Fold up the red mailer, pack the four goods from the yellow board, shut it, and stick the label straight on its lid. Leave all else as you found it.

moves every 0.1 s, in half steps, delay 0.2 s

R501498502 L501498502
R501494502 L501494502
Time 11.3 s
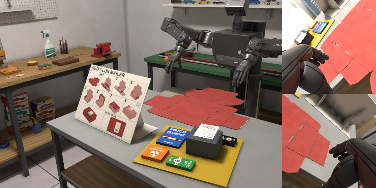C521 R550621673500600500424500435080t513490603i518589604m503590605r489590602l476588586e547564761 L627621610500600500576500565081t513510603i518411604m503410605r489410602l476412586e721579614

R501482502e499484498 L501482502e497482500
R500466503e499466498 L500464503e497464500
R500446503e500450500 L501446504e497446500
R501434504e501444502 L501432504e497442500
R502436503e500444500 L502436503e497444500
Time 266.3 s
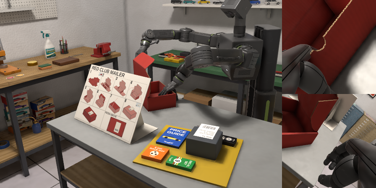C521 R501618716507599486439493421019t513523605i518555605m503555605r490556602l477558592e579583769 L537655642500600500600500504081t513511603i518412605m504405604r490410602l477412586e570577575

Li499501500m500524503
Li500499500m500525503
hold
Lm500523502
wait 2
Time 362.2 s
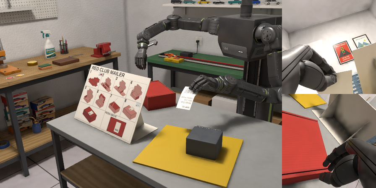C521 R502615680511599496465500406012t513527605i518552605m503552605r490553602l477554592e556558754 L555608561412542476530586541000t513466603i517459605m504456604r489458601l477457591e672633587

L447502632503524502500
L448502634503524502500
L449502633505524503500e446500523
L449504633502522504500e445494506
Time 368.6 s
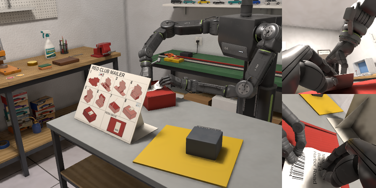C521 R509635645512599497482499402001t513534602i517547604m504550604r490552602l477554592e544565727 L526630649407533517538584538000t512471604i518461604m503456604r490458601l477456591e636631607

Lt500508500i500485501r500492500
Rm500504502 Lt501509500i500487501m500495501r500492501l500493500
Rt500496501i500501500m500504503 Li500495500l499497500
Rt500496501m500505503r499500501 Lt502504500
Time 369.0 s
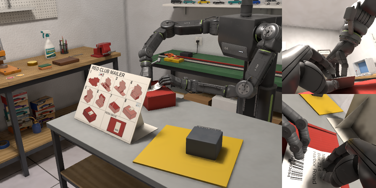C521 R509635645512599497482499402007t513530604i518551605m504549604r490552602l477554592e544565727 L526630648407533517538585538016t512477604i518449606m503448605r490450601l478446591e636631606

Rt500496501 Li500501499r499499500
Rt500496501m499506503 Lt502500500
Rt500496501 Lt501499500
Rm499507503r500501500 Lt501498500
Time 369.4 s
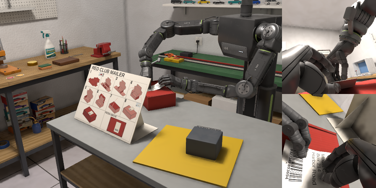C521 R509635645512599497482499402009t512528604i518551605m504549604r489552602l477554592e544565727 L526630649407533517538585538023t512482604i518446605m503447605r490447602l477445591e636631607

Rt500496501 Lt501497500
Rm500508503 L511498497t501497500
L529498495t501497500
Rm500508503 L547496489t500497500
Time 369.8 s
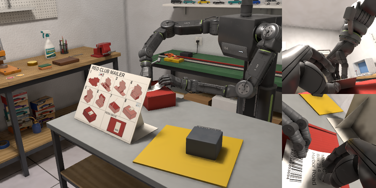C521 R509635645512599497482499402010t512528605i518551605m503550604r489552602l477554592e544565727 L526630649407533517538585538022t513481604i518446605m503447605r489446602l477444591e636631607

Rt500498500 L558488482t499497500
Rm499509504 L564474469t499497500
L571454454e564512450
R514506504503508499500 L578436442e568506439
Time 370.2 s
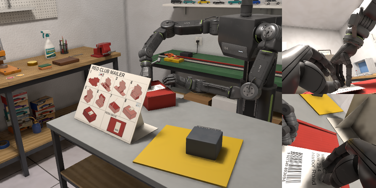C521 R509635646512599497482499402012t513526605i518551605m504550604r489552602l477554592e544565727 L532630647408534517538584538018t513477604i518446605m503447605r489446602l477444591e642633604

R532506508503526499500t500501500m500510504 L582426436e570498433
R553506514503542499500t500502500 L570432444e556494443
R567508518501550498500e508446529 L544456466e534494464
R573508519499552497500e511468532 Le511496486
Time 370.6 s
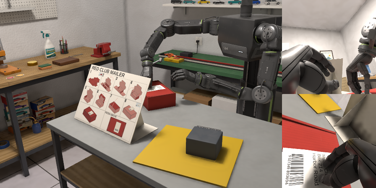C521 R510635646512599497477500403014t512525605i518551605m503552605r489552602l477554592e544563728 L544621639408534517538584538016t513475604i518446605m503447605r489446602l477444591e654634595

R573508519500552496500m500503503e513508543
R570510515500552496500m500500502
R566508510499554497500m500497501
R553508495501550498500m501496500
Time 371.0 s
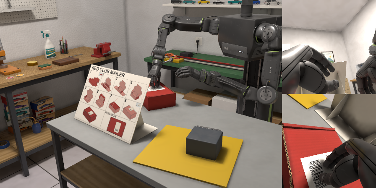C521 R521635648510599494450500413016t512527605i518551605m503559607r489552602l477554592e546556734 L550615634407534518538584538016t513475604i518446605m503447605r489446602l477444591e658633590

R533506473501542498500m501495500
R501504461501528498500m501496500
R469502459m500497500
R444500465e485494456
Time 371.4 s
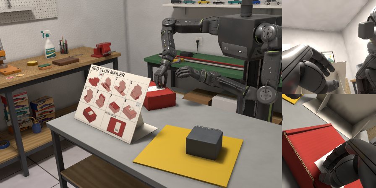C521 R529635648508599491427500431014t512527605i518551605m503554607r489552602l477554592e547562738 L549615635407534517538585538016t513475604i518446605m503447605r489446602l477444591e658633590

R432500470500502500500e487490457
R427498474m500504501e491490457
R426498475m500506502e490494459
R434498492m500507502e496494476
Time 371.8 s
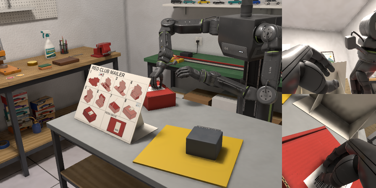C521 R520636641509599491423501436010t512527605i518551605m504547605r489552602l477554592e545562730 L549615634407533517538585538016t513475604i518446605m503447605r489446602l477444591e658633590

R448500520e500496500
R467500543m499507502
R486500557
R513502555
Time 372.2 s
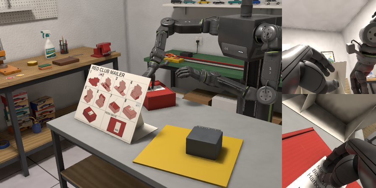C521 R510635641509599491423501436011t512527605i518551605m504550605r489552602l477554592e544561725 L549615634407533517538584538016t513475604i518446605m503447605r489446602l477444591e658634590

R544504546
R567504537
R577506531m500500501
R581506529m500499501e516508543
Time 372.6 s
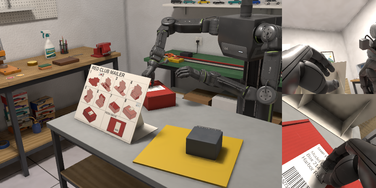C521 R512635649508599490423500436014t512527605i518551605m503556606r489552602l477554592e546561733 L549615635407533517538585538016t513475604i518446605m503447605r489446602l477444591e658633590

R582506527m500498500e516506538
R570504524m500497500
R545504514m500497500
Rm500497500
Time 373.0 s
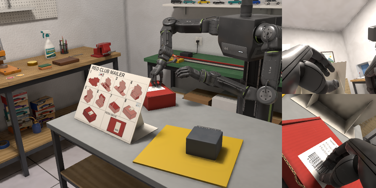C521 R522635653507599490423499436014t512527605i518551605m503555606r489552602l477554592e549562741 L549615635407533517538585538016t513475604i518446605m503447605r489446602l477444591e658633590

hold
Rm501498500
hold
R506496501t500498500i500502500m501502500r500502500l500502500 L504498498t500504500i500497500m500496500r500496500l500496500
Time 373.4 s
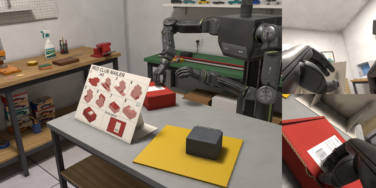C521 R528636655508599491423500436012t512527605i518551605m503552605r489552602l477554592e550563744 L549615634407534517538585538016t513475604i518446605m503447605r489446602l477444591e658633590

R506474501t500492499i500508500m500510500r500508500l500508500 L508494491t500509500i500491500m500490500r500490500l500491500
R504450505t500487500i500513500m500515500r500513500l500511500 L512490481t500514500i500486500m500486500r500486500l500486500
R494434522497496501500t500483500i500517500m500518500r500516500l499516500 L515486476t500517500i500483500m500483500r501487501l500484500
R484432549494492501500t500482500i500518500m500518500r500514500l500514499 L515484472t500518500i500482500m500483500r501484500l500484498
R466442585493488503500t500482500i500518500m500517500r500516500l500514497 L515484472t500518500i500482500m500482500r500482500l500486496
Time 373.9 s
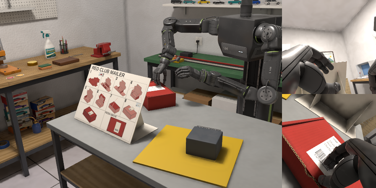C521 R528633656508599491423500436026t512520604i518559605m504559605r489560602l477561592e550561745 L550615633407534517538584538032t512483604i518438605m503438605r489437602l477436592e659633589

R457450612491484504500t500482499i500517500m500517500r500517500l500513496 L514484473t500518498i500483498m500482499r500483499l501491496
R449456628491482504500t500486498m500514499r500516500l500511496 L514484473t500517495i500484495m500483497r500483496l500488493
R448458634491480504500i500507499l500507497 L514484473r500488496
R446458636491480504500m500503500l500505497 L515484472r500492497
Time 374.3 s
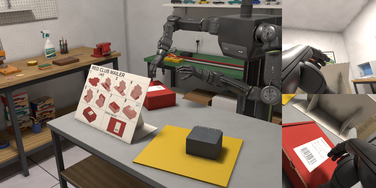C521 R523622667507599488427497432071t512498605i518582606m504581606r489580603l477579590e559559758 L552612629407534518538584538078t512505604i518415605m503415605r490416603l477417588e661632585

R446458633490480505500 L515484472
R446456633490480505500 L515484472
R450460627490480505500 L514486473
R466470589 L512488481l500498498
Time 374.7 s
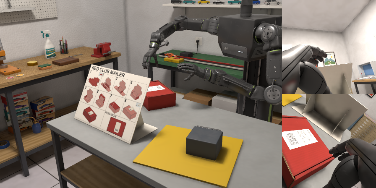C521 R515616687507598483434492425080t512490603i518589604m504590605r489590603l477587586e573562771 L554610625407534518538585538081t512516600i518405601m503405602r490405599l477410584e663630581

R485484547496492502500
hold
R502498501l499501499
hold
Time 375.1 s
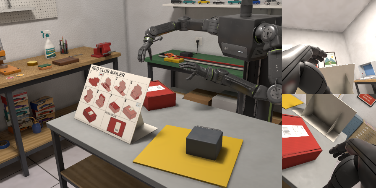C521 R507610707507597478442486420080t512490603i518589604m504589605r489590603l477587586e578564775 L556608621407534518538584538081t512516600i518404601m503405602r490404599l477410584e665628578

hold
hold
hold
hold
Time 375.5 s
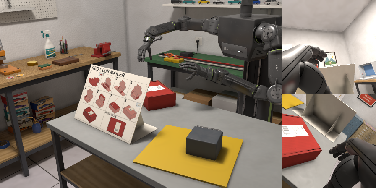C521 R507610707506597478443486419080t512490603i518589604m504589605r489590603l477585587e578564775 L556608621407534517538585538081t512516600i518404601m503405602r490404599l478410584e665628578

hold
hold
hold
hold
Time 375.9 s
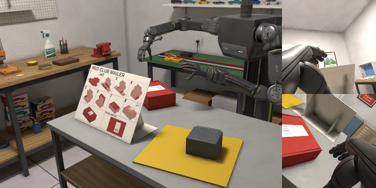C521 R507610707507597478443486419080t512490603i518589604m504589605r489590603l477585587e578564775 L556608621407534517538585538081t512516600i518404601m503405602r490404599l477410584e665628578

hold
hold
hold
hold
hold
Ll499498498
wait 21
Ll499497498
hold
Ll500498499
done
